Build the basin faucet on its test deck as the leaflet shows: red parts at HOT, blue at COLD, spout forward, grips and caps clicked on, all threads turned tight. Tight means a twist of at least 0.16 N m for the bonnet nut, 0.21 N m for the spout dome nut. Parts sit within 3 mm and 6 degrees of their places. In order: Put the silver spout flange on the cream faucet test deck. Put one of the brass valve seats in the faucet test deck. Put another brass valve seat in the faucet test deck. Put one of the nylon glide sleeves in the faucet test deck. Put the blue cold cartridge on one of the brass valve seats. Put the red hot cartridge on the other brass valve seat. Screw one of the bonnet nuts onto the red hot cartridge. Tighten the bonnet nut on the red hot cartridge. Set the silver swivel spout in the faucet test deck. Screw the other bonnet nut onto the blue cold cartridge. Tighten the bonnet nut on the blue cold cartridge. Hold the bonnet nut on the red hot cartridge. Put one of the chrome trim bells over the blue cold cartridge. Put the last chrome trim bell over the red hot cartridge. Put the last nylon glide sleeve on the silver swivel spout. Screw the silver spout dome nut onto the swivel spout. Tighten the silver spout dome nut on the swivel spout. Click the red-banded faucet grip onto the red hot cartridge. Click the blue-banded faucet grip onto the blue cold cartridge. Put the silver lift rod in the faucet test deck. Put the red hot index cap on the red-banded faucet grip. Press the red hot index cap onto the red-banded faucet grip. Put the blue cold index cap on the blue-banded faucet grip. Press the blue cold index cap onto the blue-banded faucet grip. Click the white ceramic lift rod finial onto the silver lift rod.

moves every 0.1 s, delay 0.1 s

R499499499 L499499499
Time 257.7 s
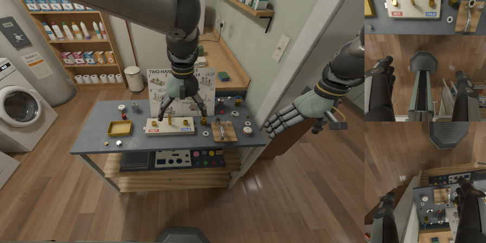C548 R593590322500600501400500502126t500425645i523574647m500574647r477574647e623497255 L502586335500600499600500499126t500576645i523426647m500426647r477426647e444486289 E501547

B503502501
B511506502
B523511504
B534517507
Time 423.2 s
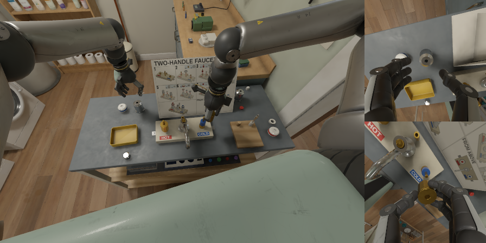C559 R533626336502600504547495588032t500477644i523514645m500527647r477515645e598527324 L440634372500600500598500482058t500539645i523463646m500463647r477463646e425534301 E484558

R486506508504500498500
R486513507504500498500
R492518503
R498518500
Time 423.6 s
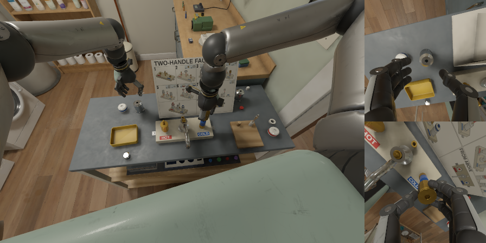C559 R528630340505599509547489588032t500477644i523514645m500527647r477515645e591528328 L440634372500600500598500482058t500539645i523463646m500463647r477463646e425534301 E484558

R500513499
R500508499
hold
hold
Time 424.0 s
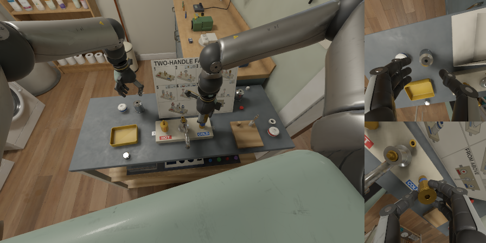C559 R528636340505599510547489588032t500477644i523514645m500527647r477515645e589532329 L440633372500600500598500482058t500539645i523463646m500463647r477463646e425534301 E484558

hold
hold
R500500498
R499502498
R499504498
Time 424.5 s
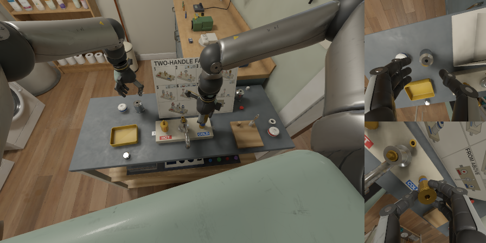C559 R528636340505599510547489588032t500477644i523514645m500527647r477515645e589532329 L440634372500600500598500482058t500539645i523463646m500463647r477463646e425534301 E484558

R499504499
R500504499e496499501
R499504498e495499501
R499504497e495504502
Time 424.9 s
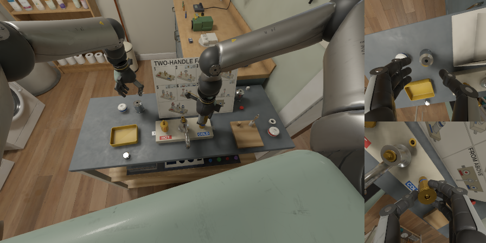C559 R528638340505599510547489588032t500477644i523514645m500527647r477515645e588532330 L440633372500600500598500482058t500539645i523463646m500463647r477463646e425533301 E484558

R499503498
R499504498
R499505498
R499504499
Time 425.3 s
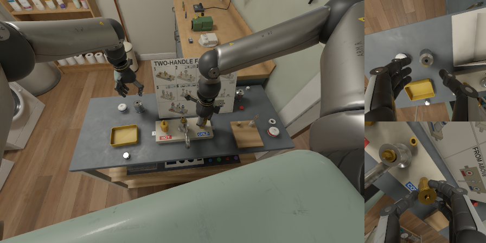C559 R527641339505599510547489588032t500477644i523514645m500527647r477515645e587534330 L440634372500600500598500482058t500539645i523463646m500463647r477463646e425534301 E484558

R499503499
R500504499
R500504499
R500504498500501500500
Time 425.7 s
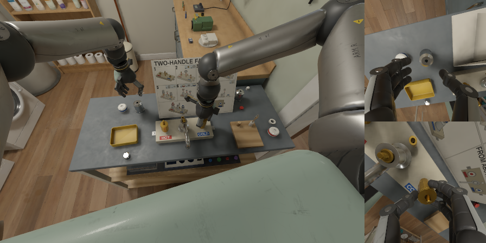C559 R528643339505599510547489588032t500477644i523514645m500527647r477515645e587535331 L440634372500600500598500482058t500539645i523463646m500463647r477463646e425534301 E484558

R499504498
R499504499
R499504499
R500504499
